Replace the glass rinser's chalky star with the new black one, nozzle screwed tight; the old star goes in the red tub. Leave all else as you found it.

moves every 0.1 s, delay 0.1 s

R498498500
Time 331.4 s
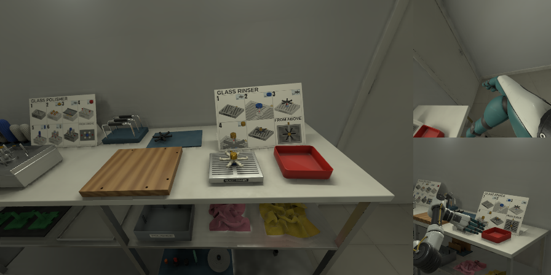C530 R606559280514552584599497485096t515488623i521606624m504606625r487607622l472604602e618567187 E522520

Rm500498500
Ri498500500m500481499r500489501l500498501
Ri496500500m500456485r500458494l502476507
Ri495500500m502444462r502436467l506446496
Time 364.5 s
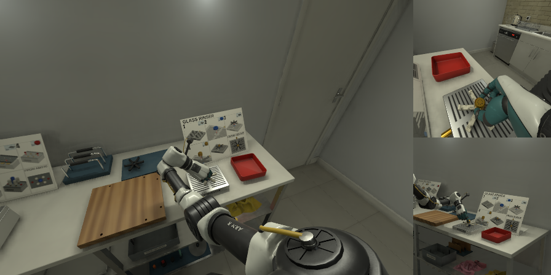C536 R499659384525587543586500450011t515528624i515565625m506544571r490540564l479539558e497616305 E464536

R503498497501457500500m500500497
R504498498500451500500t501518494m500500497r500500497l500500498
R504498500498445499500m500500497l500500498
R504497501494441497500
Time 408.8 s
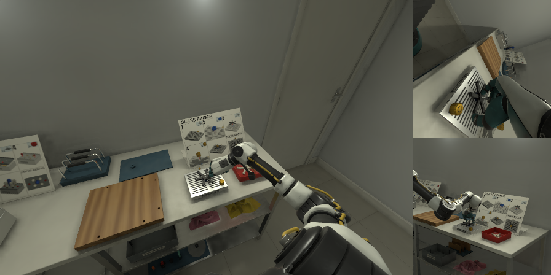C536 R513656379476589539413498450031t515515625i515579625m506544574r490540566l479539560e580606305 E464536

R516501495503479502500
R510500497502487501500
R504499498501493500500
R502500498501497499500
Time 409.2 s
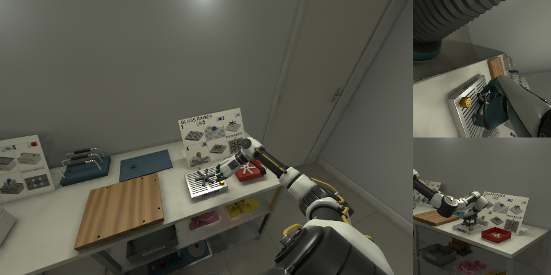C536 R518657377465587536428499431031t515515625i515579625m506544574r490540566l479539560e580604306 E464536

hold
R501499499500499500500
R500498500500499500500
hold
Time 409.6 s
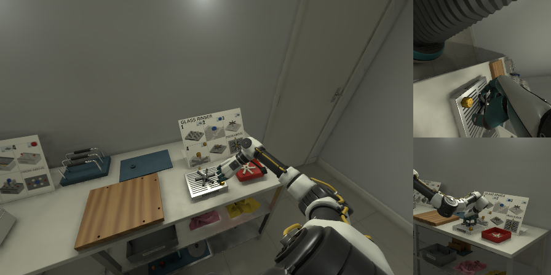C536 R519657377464587535430500429031t515515625i515579625m506544574r490540566l479539560e579604307 E464536

hold
hold
R499509498t500503500i500497500
R499520498t501512499i501488499m500500498r500501498l500500498
R499524498t500504500i500496500m500499500r500501500l500499500
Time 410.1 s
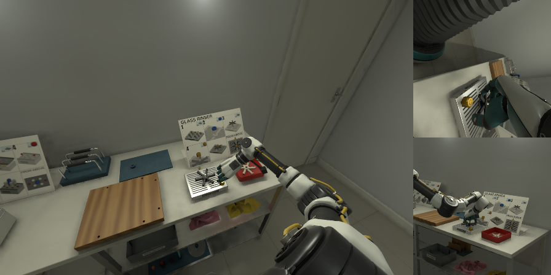C536 R519658377464587535430500428030t515515625i515578625m506544574r490540566l479539560e579605307 E464536

R499519499t501515497i501486497m500500498r500500498l500500498
R499511499t499496500i499504500m500500501r500500501l500500501
Ri499504501
Rt499491501i499508501
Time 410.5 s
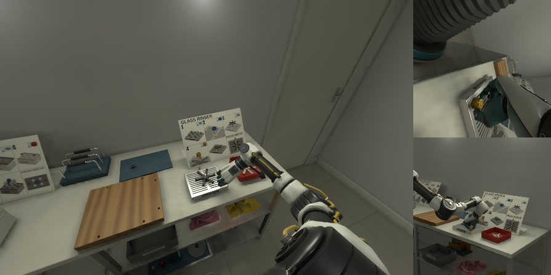C536 R519666377464587535430500428014t516526623i516567624m506543573r490540565l479539558e575610306 E464536

R500498499t500496501i500503501m500500501
Rt500499500i500501500
Rt500506500i500496500
Ri500495500
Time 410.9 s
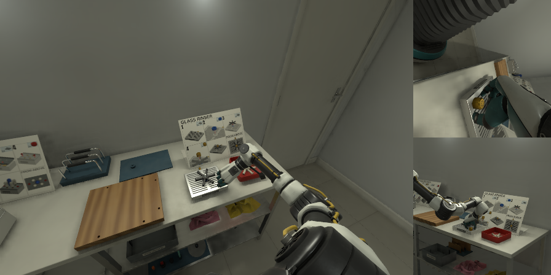C536 R519667377464587535430500428025t515519624i515575625m506543574r490541566l478539559e575610306 E464536

Ri500495500
Rt500504500i500495500
Rt500504500i500495500
Ri500495500
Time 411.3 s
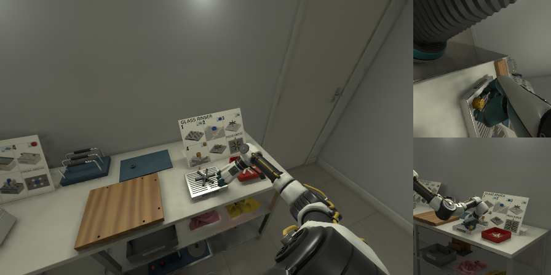C536 R519667377464587535430500428015t515526624i515568626m506543574r490541566l478539559e575610306 E464536

Rt500504500i500495500
Rt500504500i500497500
R499494499500499500500t500502499i500496499
R499487500500497500500t501509498i501490497m500500498r500500498l500500498
R499477500500493500500t501515496i502484495m500500497r500500497l501500497
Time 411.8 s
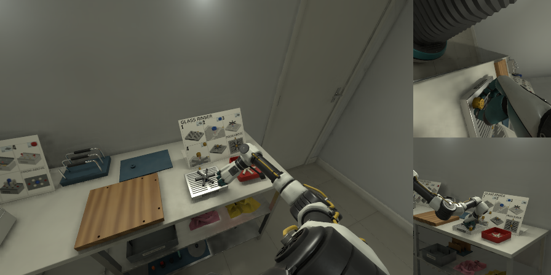C536 R519666377464587535431500428012t515527625i515566626m506543574r490541566l479539559e575610306 E464536

R499468500500490500500t501517495i502483495m500500497
R491465503500487500500t501518495m500500497r500500497l501501497
R477471508500483500500m500500497r500500497
R464482512500482500500i503483495m500500497l500500498
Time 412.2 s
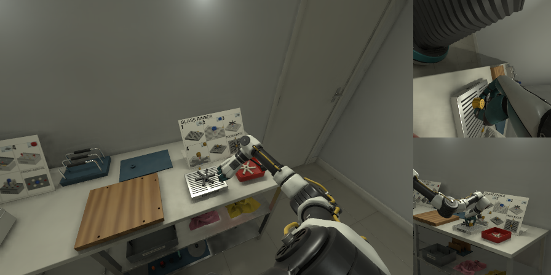C536 R518656377460587530440500420011t515528624i515564625m506544571r490540563l479539556e574606309 E464536

R459491513500484499500t502517495m500500497r500500497l500500498
R462497511500487499500
R468498509500490499500m500500497r500501497l500501498
R477500506500492500500
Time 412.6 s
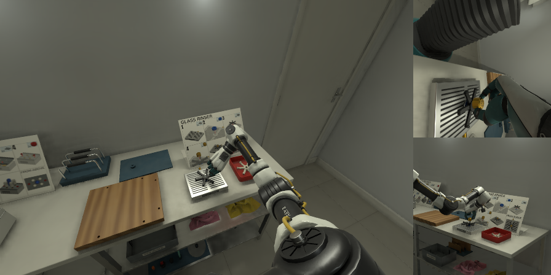C536 R504652382454587521458500409011t515528624i516564626m506544567r490540559l479540554e551610319 E464536

R487501503500495500500i502483494m500500497r500501498l500501498
R494503500500496500500
R498502499
Rm500501498r499501499l500501499
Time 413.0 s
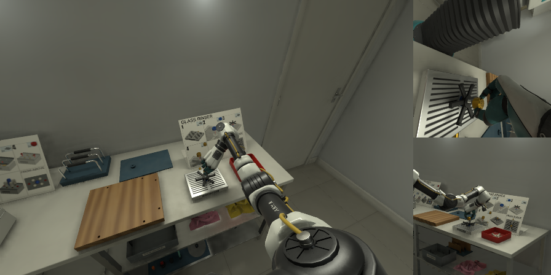C536 R498653384453587517466499406011t515528624i515564625m506544564r490541557l478541552e540608323 E464536

hold
R499498498
R499498498
hold
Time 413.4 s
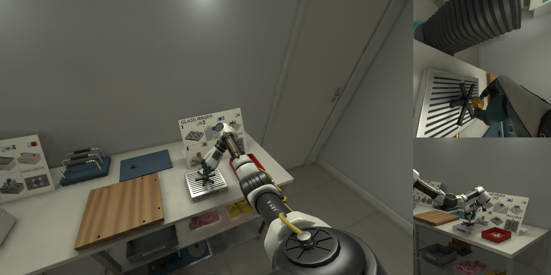C536 R497654384453587516467499406011t515528624i515564625m506545562r490542556l478542551e539608323 E464536

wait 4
R500497497
hold
hold
hold
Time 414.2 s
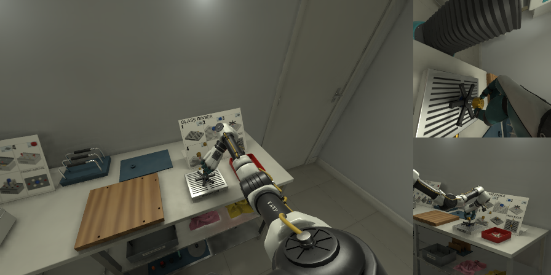C536 R497654384453587516467500406011t515528624i515564625m506545562r490542556l478542551e539608323 E464536

hold
R500500498
R500503498500499499500
R500505497
R499504497501499500500
R500504497
